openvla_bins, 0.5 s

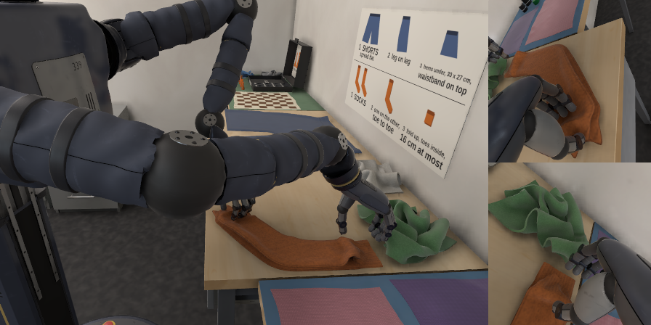R 241 139 678, -4 89 45, 100 1 6, 48, tips 15 15 124, 21 79 125, 4 79 125, -13 79 122, -27 81 109. L -36 119 802, -3 90 44, -64 -36 68, 33, tips 15 -23 125, 21 -71 125, 4 -71 125, -12 -72 121, -27 -72 109. Base. Camera 624, 4 -89 -45

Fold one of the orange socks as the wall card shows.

128 128 128 128 128 128 129 128 128 128 128 128 128 128 128 128 128 128 128 128 128 128 131 130 124 128 128 128 42 128 122 128 128 135 128 128 134 128 128 134 128 128 134 128 128 128 128
